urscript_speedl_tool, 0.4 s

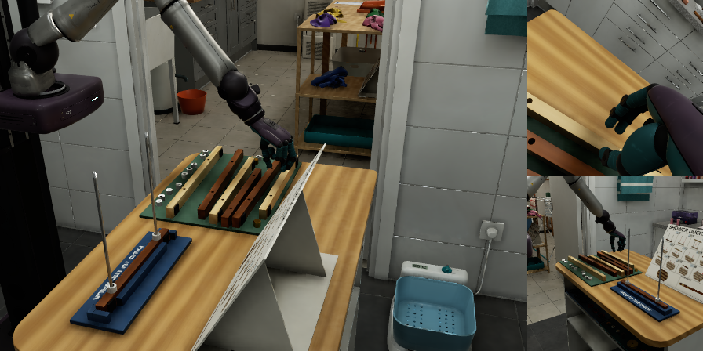R 33 602 1298, -1 100 2, 96 2 -28, 24, tips 15 28 125, 24 66 125, 6 67 125, -10 41 66, -22 39 60. Base. Camera 689, 0 44 90, 100 0 0

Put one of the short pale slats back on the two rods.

speedl(in_tool([0.024, 0.006, 0.049, 0.00, -0.01, 0.00]), a=5)
rq_move(192)
set_thumb([0.000, 0.000, 0.000])
set_index([0.000, 0.000, 0.000])
set_middle([0.000, 0.000, 0.000])
set_ring([0.000, 0.000, 0.000])
set_little([0.000, 0.000, 0.000])
set_base([0.000, 0.000, 0.000])
